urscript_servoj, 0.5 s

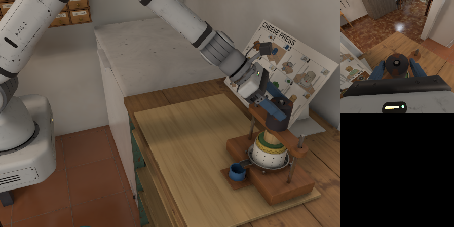R joints 15 37 94 -95 18 -70, 754 -261 238, 62 -50 -61, -63 -78 0, 68. Torso joints 584. Camera 274 -793 694, 26 77 -58, 95 -33 -1
servoj([0.2650, 0.6488, 1.6435, -1.6571, 0.3223, -1.2172])
rq_move(97)
set_torso([0.584])

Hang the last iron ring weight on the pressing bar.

servoj([0.2252, 0.4984, 1.7952, -1.6270, 0.3518, -1.2212])
